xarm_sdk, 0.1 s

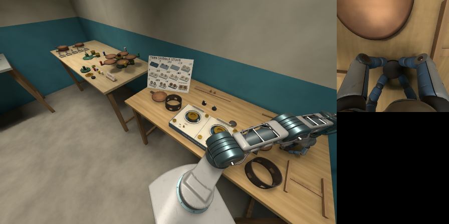R 84 -683 20, 0 1 -100, -11 -99 -1, 46, tips 0 -32 157, 33 0 157, 0 33 157, -33 0 157. Base. Head -19 48. Camera 15 137 716, 63 -22 -74, -32 -95 0
arm.set_servo_cartesian([83.7, -682.6, 20.4, -179.7, -0.2, -6.6])
arm.set_gripper_position(245)
arm.move_thumb(0.0, -32.3, 156.7)
arm.move_index(33.0, 0.0, 156.9)
arm.move_middle(0.0, 33.0, 157.1)
arm.move_ring(-32.5, 0.0, 157.0)
base.move(0.0, 0.0, 0.0)
head.move(-18.9, 47.9)

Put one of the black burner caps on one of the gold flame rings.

arm.set_servo_cartesian([84.9, -680.6, 26.7, -179.7, -0.2, -6.6])
arm.set_gripper_position(167)
arm.move_thumb(0.0, -24.0, 154.1)
arm.move_index(19.8, 0.0, 152.4)
arm.move_middle(0.0, 18.8, 151.6)
arm.move_ring(-19.4, 0.0, 152.4)
head.move(-19.0, 47.9)
